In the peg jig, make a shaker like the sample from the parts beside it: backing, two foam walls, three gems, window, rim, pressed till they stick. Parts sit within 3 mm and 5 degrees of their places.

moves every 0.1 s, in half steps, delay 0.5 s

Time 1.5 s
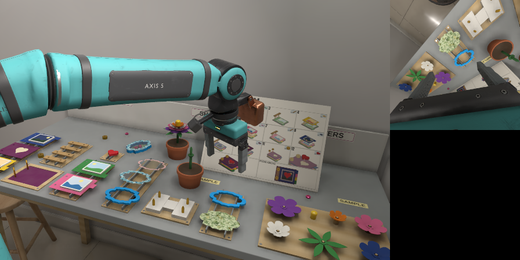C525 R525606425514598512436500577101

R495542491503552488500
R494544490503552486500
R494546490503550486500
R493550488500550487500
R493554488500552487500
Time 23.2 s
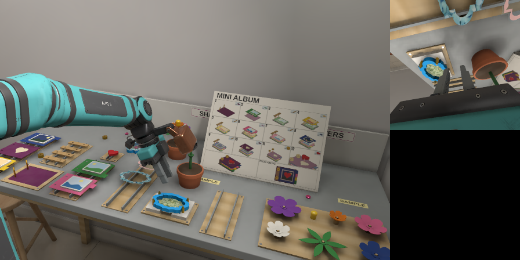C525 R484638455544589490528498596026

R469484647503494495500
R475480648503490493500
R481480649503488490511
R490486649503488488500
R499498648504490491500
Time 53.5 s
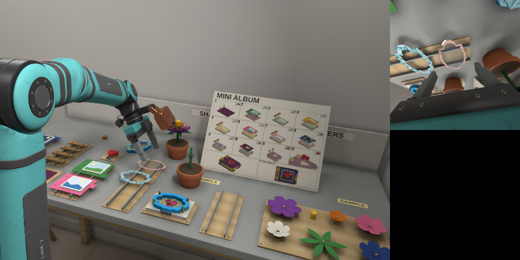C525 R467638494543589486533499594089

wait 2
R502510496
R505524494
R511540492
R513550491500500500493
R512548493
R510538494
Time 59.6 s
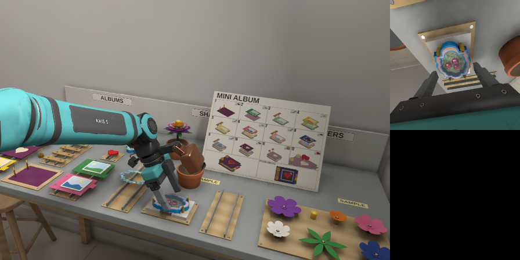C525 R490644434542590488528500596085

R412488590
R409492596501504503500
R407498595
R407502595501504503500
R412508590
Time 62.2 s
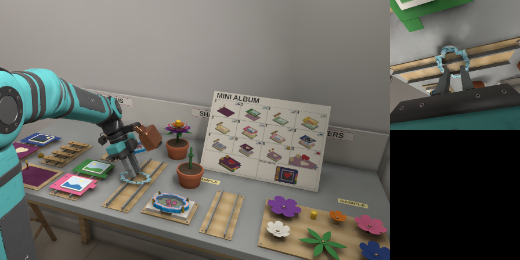C525 R456646471541590486532500595024

hold
R501482498
R502464496
R512442484
R527434467
R550444442
R570462421
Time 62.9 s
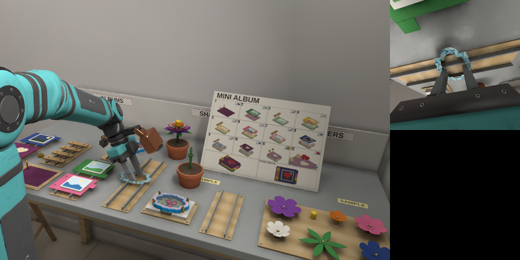C525 R457648471541590486533500595036

R584480405
R589490399
R590496397
R590502397
R586506402
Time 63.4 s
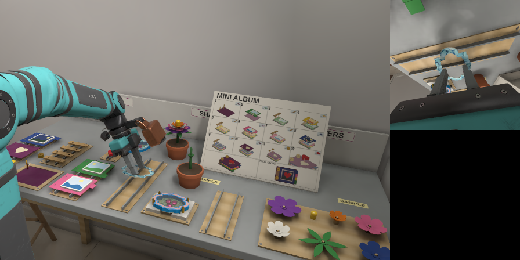C525 R460639467540590486533500595036

R578508409
R559508429
R542506449
R526504470
R513502482500500500500
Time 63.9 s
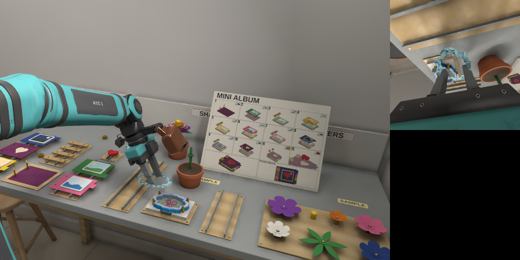C525 R477637448540591486533500595036

R507500490
hold
hold
hold
R498506499
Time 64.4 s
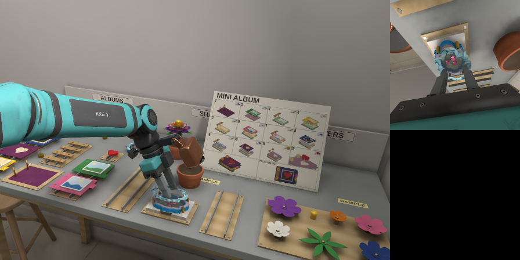C525 R489639435540590486533500595036

R498516499
R498522499
R498524499
R499518497
hold
hold
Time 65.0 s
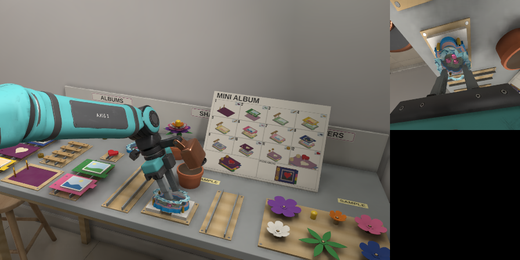C525 R490639434540591486533500595036

hold
R500500500500500500490
hold
hold
hold
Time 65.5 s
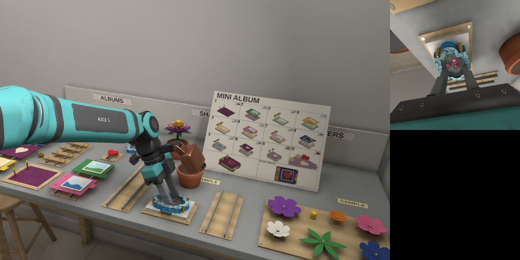C525 R489643434540591486533500595036

R499498497
hold
hold
R502492496
R504488495500500500530
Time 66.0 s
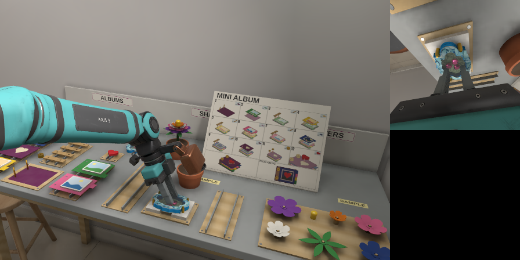C525 R489644434540591486533500595026

hold
R504492497
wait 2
R499502497
R499506497
R501512498
R501514498
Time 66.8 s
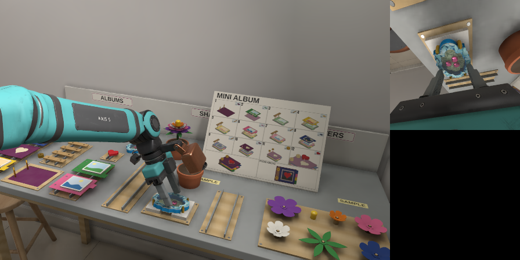C525 R490642434540591486533500595056

R501512498
R503512499
hold
R503512499
hold
hold
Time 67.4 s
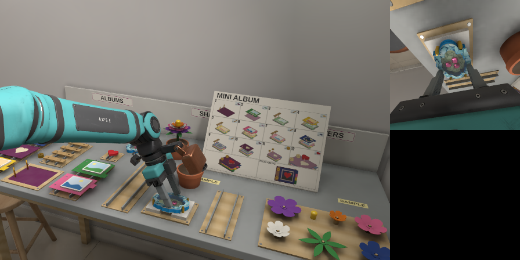C525 R490643434540590486533500595056

R503496499500494500500
R503478499500486500500
R502456501502474501500
R498436499502466501515
R487426498502460501500
R478424496502454501500
R469424496500452500500
R463426493500450500500
R461428492500452500500
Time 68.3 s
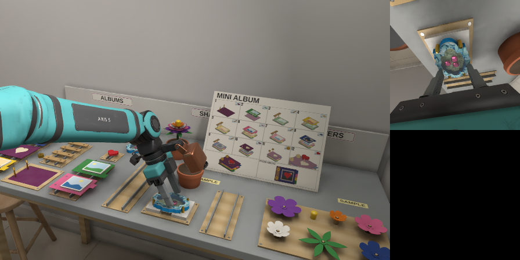C525 R491641434541591488527501596056

R460430491502456501519
R464436491502464501500
R470448492502474501500
R480466495
hold
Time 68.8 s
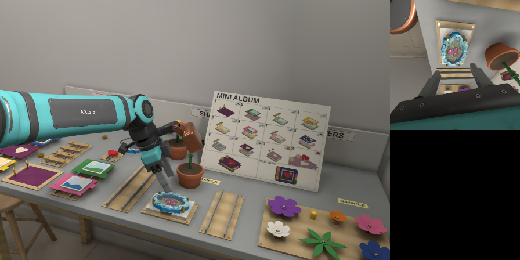C525 R487627434542591501497500600071

hold
hold
hold
hold
hold
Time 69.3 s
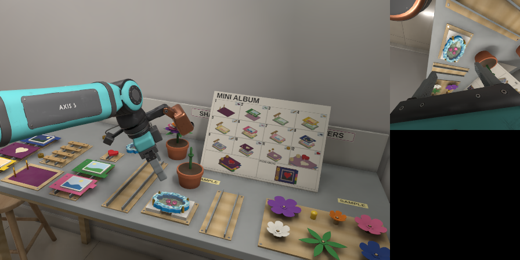C525 R480616432540591511474500597090

hold
hold
hold
hold
hold
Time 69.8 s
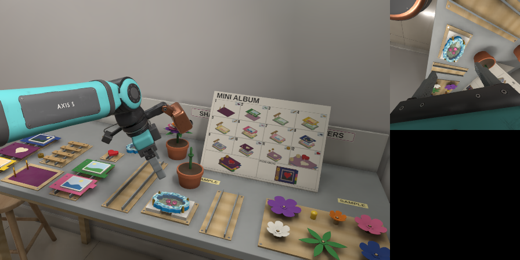C525 R480615433540591511473500596090

hold
hold
hold
hold
hold
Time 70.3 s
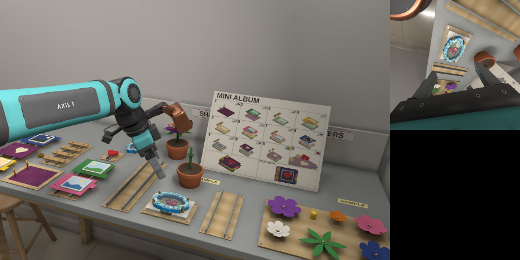C525 R480615433540591511473500596090

done
